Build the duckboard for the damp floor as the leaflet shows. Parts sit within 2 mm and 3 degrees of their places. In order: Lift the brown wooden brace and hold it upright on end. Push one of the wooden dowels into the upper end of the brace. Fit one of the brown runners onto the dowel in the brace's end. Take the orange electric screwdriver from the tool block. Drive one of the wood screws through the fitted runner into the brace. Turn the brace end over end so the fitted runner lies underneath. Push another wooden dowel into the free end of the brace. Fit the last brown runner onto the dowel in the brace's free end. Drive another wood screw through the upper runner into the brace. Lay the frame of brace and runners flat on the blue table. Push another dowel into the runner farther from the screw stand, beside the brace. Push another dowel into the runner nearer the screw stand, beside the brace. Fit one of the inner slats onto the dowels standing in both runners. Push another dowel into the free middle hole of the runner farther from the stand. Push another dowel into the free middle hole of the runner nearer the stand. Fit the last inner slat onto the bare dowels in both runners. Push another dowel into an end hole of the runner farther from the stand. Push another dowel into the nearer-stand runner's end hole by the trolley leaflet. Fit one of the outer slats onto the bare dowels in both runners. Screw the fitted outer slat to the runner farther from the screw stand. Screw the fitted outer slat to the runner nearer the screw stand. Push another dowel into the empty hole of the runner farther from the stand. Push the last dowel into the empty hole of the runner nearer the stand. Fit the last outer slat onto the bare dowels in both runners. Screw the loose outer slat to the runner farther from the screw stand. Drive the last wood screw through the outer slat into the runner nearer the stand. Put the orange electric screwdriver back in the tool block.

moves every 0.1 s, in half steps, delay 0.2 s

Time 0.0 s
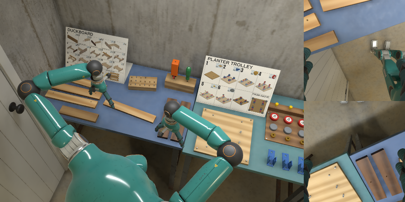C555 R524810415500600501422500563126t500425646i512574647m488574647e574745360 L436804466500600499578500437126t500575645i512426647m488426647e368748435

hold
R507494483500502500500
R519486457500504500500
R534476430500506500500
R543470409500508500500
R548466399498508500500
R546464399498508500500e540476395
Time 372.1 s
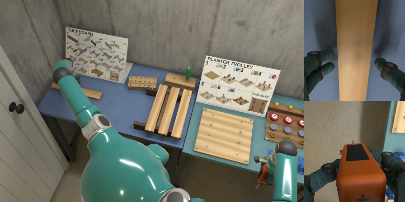C555 R624800362499600500520501598035t500477643i512529647m488529647e598746293 L378866529500600500529500596049t500534646i512468647m488468647e395766469

Lt500476492i500518495m500517496
Lt500463484i500529490m500528491
Lt500463484i500529490m500528491
Lt500462483i500532489m500531489
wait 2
L502468499
L507438496500504500500
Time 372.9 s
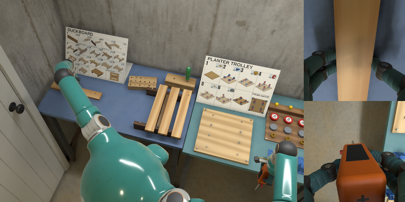C555 R624800362499600500520501598035t500477643i512529647m488529647e598746293 L378867529500600500529500596045t500531645i512469646m488469646e395766470

L534428484502518499500
L569440467500534500500
L596456458500546500500
L606470455500552500500
L609478452500554500500
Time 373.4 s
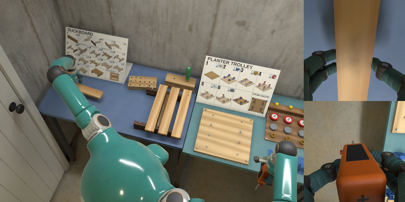C555 R624800362499600500520501598035t500477643i512529647m488529647e598746293 L388853524500600500545500589045t500531645i512469646m488469646e389751461

L608480451500554500500
L609480449497554500500
L611480451497554500500
L612480453500554500500
L611480451500554500500
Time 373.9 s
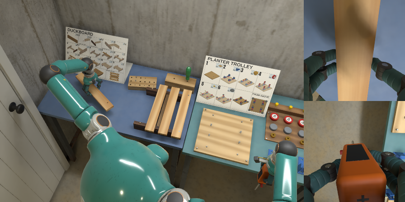C555 R624800362499600499520501598035t500477643i512529647m488529647e598746293 L418847511500600500583500556045t500531645i512469646m488469646e387747457

L609478449499554498500
L609478452499554498500
L609480452500554500500
L609480452500552500500
L603480455499550498500e545514541
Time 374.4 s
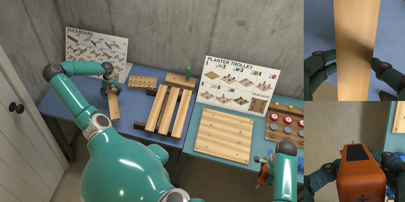C555 R624800362499600499520501598035t500477643i512529647m488529647e598746293 L450841497500600501600500504045t500531645i512469646m488469646e392750463

L593482458499546498500e551510538
Rt500535481i500469490m500467487 L575484468500538500500e546510532
L549496474498524501500
L525492489499512498500
L507498496
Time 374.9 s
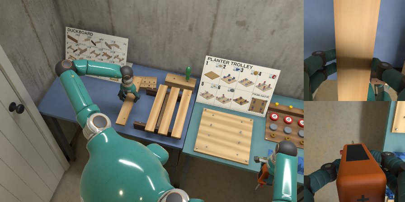C555 R624800362499600499520501598035t500477643i512529647m488529647e598745293 L471837487500600500595500469045t500531645i512469646m488469646e403753472

hold
hold
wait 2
L500496500
hold
L500496500
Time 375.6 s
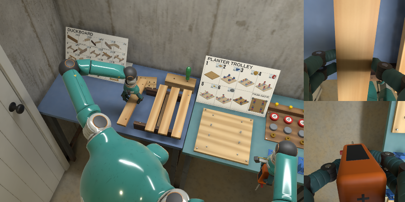C555 R624800362499600499520501598035t500477643i512529647m488529647e598745293 L473836486500600500594500466045t500531645i512469646m488469646e403753472

hold
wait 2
B501500504
B502501514
B504503528
B507504542
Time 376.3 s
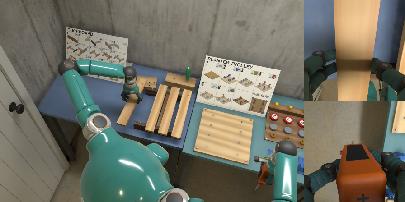C555 R624800366499600500517501599035t500477643i512529647m488529647e599745295 L470836487500600500595500468045t500531645i512469646m488469646e402753471

B509505554
B510506563
B511507570
B511507574
B511507574
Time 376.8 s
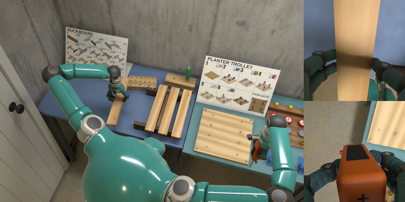C555 R621800400499600499498501600035t500477643i512529647m488529647e610745327 L446836487500600500599500487045t500531645i512469646m488469646e381753458

B511506570
B510506564
L499498498501500502500 B509505555
L499500498 B507504543
B505502531
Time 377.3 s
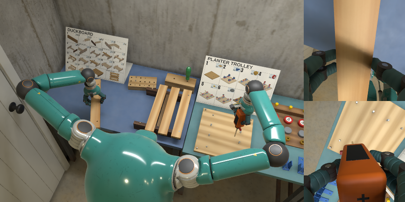C555 R607800440499600499473501596035t500477643i512529647m488529647e615745366 L416836481500600500599500512045t500531645i512469646m488469646e360753437

B502501516
hold
hold
hold
hold
